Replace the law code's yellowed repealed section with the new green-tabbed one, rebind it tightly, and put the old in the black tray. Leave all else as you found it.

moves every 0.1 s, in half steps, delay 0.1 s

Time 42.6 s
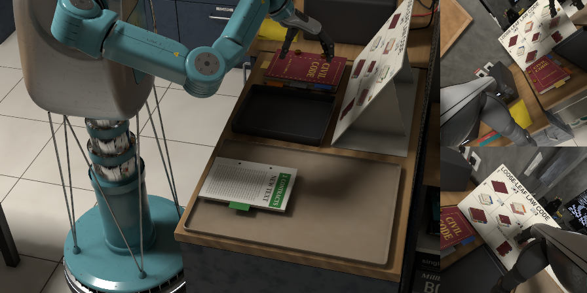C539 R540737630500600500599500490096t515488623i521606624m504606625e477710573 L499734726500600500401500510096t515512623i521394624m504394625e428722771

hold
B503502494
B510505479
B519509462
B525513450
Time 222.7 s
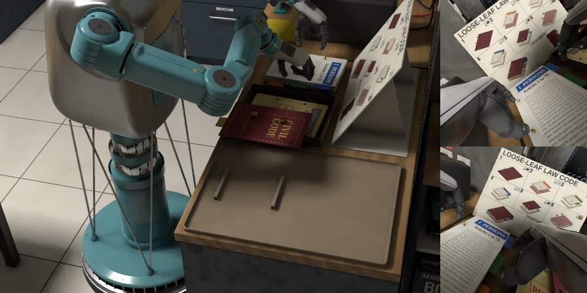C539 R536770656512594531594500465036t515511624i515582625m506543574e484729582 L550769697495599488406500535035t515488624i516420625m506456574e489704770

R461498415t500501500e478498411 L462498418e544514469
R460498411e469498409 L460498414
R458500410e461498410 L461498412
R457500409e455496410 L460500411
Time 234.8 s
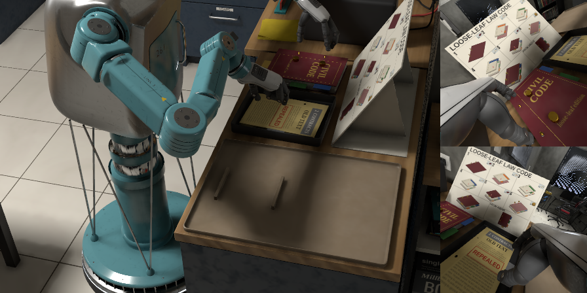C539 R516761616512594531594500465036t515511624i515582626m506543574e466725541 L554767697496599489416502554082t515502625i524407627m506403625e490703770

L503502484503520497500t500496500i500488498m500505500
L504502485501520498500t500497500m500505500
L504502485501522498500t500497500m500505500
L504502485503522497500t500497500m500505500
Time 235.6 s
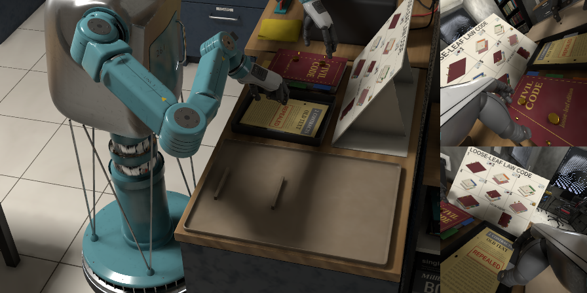C539 R516761616512594531594500465036t515511624i515582626m506543574e466725541 L555768691496600494437502578073t515494625i524396625m506415625e496705766

L503502487503520497500t500495500m500505500
L503504484501520498500m500505500
L503504484501522498500t500496500m500505500
L504502485503522497500t500493500m500505500
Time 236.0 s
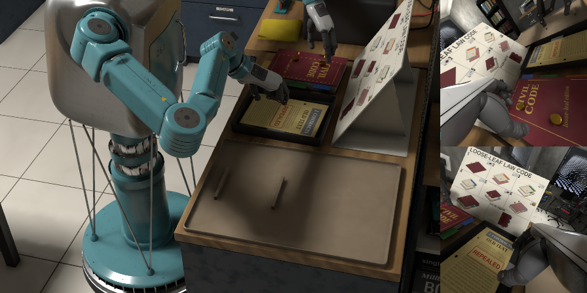C539 R516761616512594531594500465036t515511624i515582626m506543574e466725541 L556769687498600496451502587064t515488625i524396625m506421625e499707763

L504502485503522497500t500501500i500504501m500500499
L504502485503520497500t500501500m500502500e519498484
L502502486503520500500t500497499i500509500m500505500
L503500484501522498500t500490500i500512500m500504501
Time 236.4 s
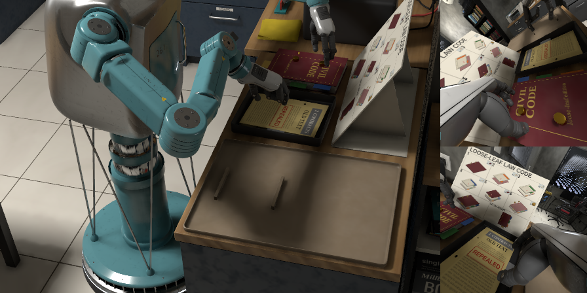C539 R516761616512594531594500465036t515511624i515582626m506543574e466725541 L557769684499600498465501594058t515486625i524400626m506425625e502707760

L503502487501520498500t500490500i500511500m500505500
L502502491501512498500t500498500i500511500m500504500
Lt500498500i500511500
Lt500498500i500511500
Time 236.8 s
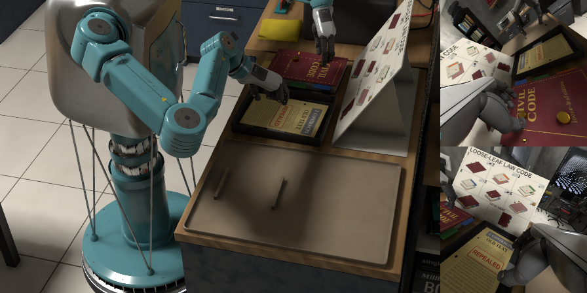C539 R516761616512594531594500465036t515511624i515582626m506543574e466725541 L557769682500600499476501597039t515477624i524415626m506431625e505708757

Li500512500
Lt500501500
Lt500499500i500499500
L500502500t500498500i500503500m500501500
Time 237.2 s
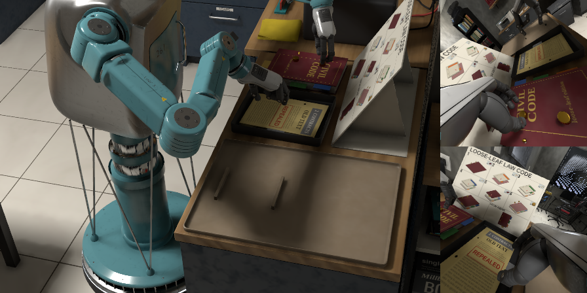C539 R516761616512594531594500465036t515511624i515582626m506543574e466725541 L557769682500600499476501597031t515476625i524428626m506432625e505708757

L500512503t500499500i500502500
L500522506t500495499i500506499m500503499
L500524506t500497500i500503500m500503500
L502522501t500496500i500505500m500505500
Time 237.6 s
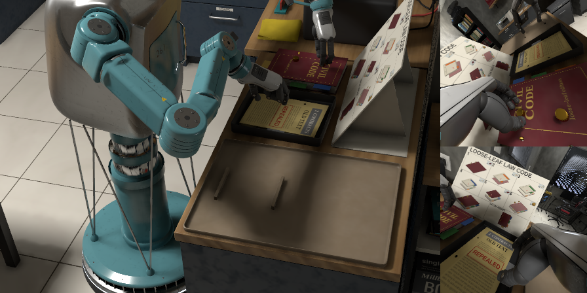C539 R516761616512594531594500465036t515511624i515582626m506543574e466725541 L557772683500600499476501597025t515473624i524431625m506434625e505709757

Lt500497500i500504500
L498504499t500496500i500505500m500504500
Lt500496500i500505500
L500500500500502500500t500499500i500503500m501500500
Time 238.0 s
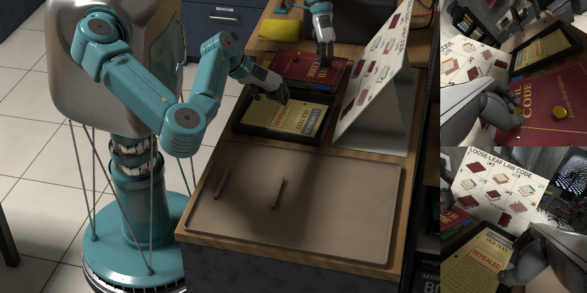C539 R516761616512594531594500465036t515511624i515582626m506543574e466725541 L558774683500600499476501597016t516469624i524436625m506438625e505710756

Lt500495499i500502499m500503499
L500498500500500500500t500491497i499503499m500505498
L499490502t500495499i500501500m500504499
L500482506t500496499i500502500
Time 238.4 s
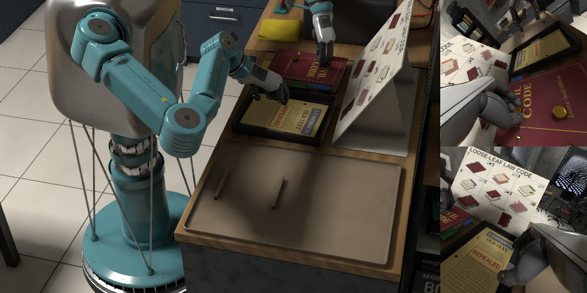C539 R516761616512594531594500465036t515511624i515582626m506543574e466725541 L558774683500600499477501597011t516466624i523439625m506440625e506710756

L504484517t500495498i500503499m500504498
L510490529t500493498
L512496539
L512500539t500492498i499503499m499505499
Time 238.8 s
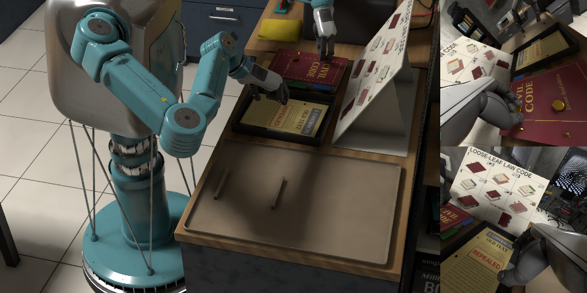C539 R516761616512594531594500465036t515511624i515582626m506543574e466725541 L559771687500600499477501597011t516466624i524439625m507440625e504709758

L510502532t500491498i499504499
L506504524m500506498
L502502513
Lt500493498
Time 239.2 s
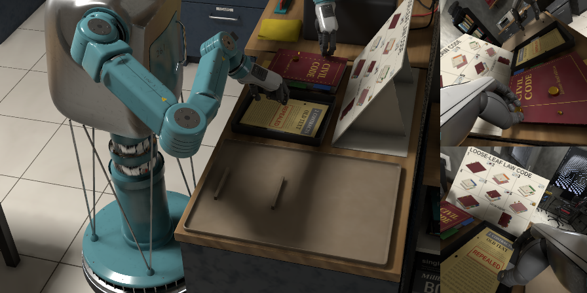C539 R516761616512594531594500465036t515511624i515582626m506543574e466725541 L561772693500600499477501597011t516465624i524439625m506440625e502709760

L500500500t499494498i500502499m500504498
Lt499496499i500501500m500503499
Lt499497499m500502499
L503504497
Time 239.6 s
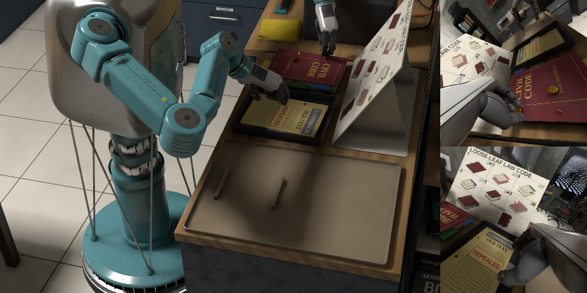C539 R516761616512594531594500465036t515511624i515582626m506543574e466725541 L561772694500600499477501597011t516466624i524439625m507440625e502709760

L502508494
L501510496t500497499i500501500
L501510498502508501500t500495499m499503499
L502508501502546501500t500491497i499503499m499505498
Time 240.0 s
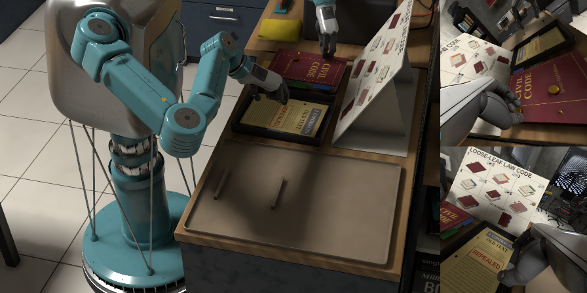C539 R516761616512594531594500465036t515511624i515582626m506543574e466725541 L561773693500600500477500597012t515467624i524440625m507440625e503709759

L501504498500586500500t501488497i499504499m500506498e545514446
L501502498498604499500i499505498
L501502498500608500500t500488496m500506498
L501502498500608500500t499489496
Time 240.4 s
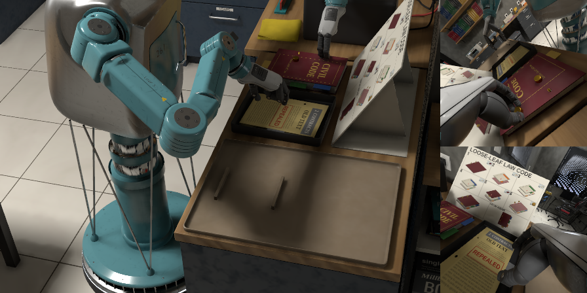C539 R516761616512594531594500465036t515511624i515582626m506543574e466725541 L561774693500600499537501593010t516466624i524440625m507441625e511712749

L501502498502608501500t499490497i499504499m499505498e553496390
L501500498503608500500t499491497
L501500498501606498500t499490497
L500500497501606498500
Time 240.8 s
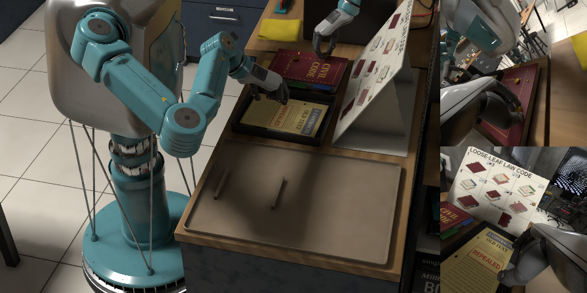C539 R516761616512594531594500465036t515511624i515582626m506543574e466725541 L561774693500600499592500539010t516466624i523440625m506441625e522713727

L500500497503608500500
L501500498503608500500e511484459
L501500498503588500500t499493498i500503499m500503499
L500500500500510500500t500498500i500501500m500501500
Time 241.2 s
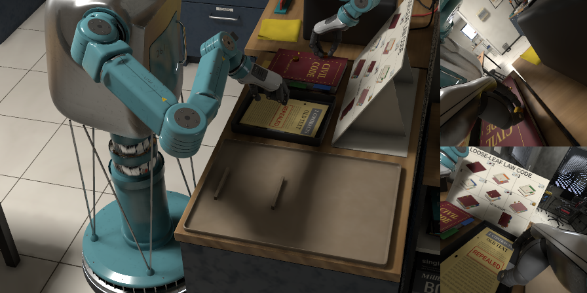C539 R516761616512594531594500465036t515511624i515582626m506543574e466725541 L561774692500600499593500464010t516465624i523440625m506441625e525711714

L500502500500432500500t500501500i500499500m500499500
L502502501500396500500t500501500
L502500501502390501500t500502500i500498500m500498500e489506551
L499500502500388500500
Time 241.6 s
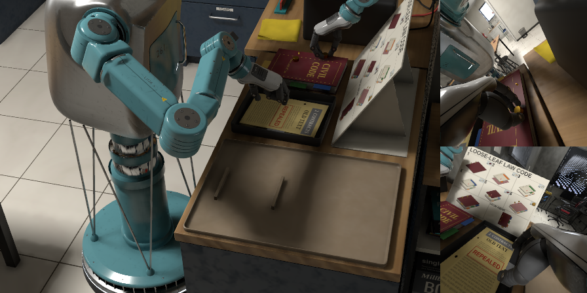C539 R516761616512594531594500465036t515511624i515582626m506543574e466725541 L561774692500600500600500510013t516467624i524438625m506440625e525712716

L499500502500388500500
L497500503500390500500
L499500502500390500500e445496608
L499498502498388499500m500499500
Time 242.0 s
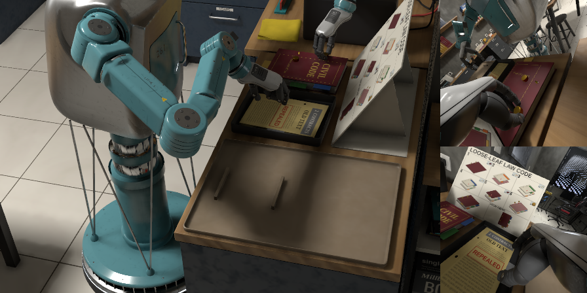C539 R516760616512594531594500465036t515511624i515582626m506543574e466725541 L561774693500600501561499579016t516469624i524437625m506439626e519714736

L499498502498390499500t499497500i500504500m501502500
L497500500498396499500t499496499i500502499m501502499
L497500500498406499500t499499500i500501500m500501500e450476560
L498500499498468499500t500496499i499502499m500502499
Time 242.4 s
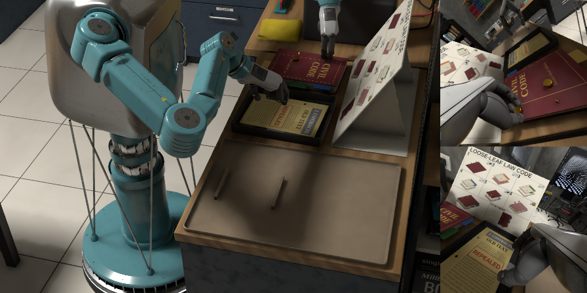C539 R516761616512594531594500465036t515511624i515582626m506543574e466725541 L561774693499600501486499599013t515467624i524439625m507439625e506711755

R500500500 L498500499498544499500t502491498i499505499m500504498e519516477
L501502498498590499500t502488496i499507498m500506497
L501500498497606500500t502487496m500506498
L500500497499610502500t501487496i499507498
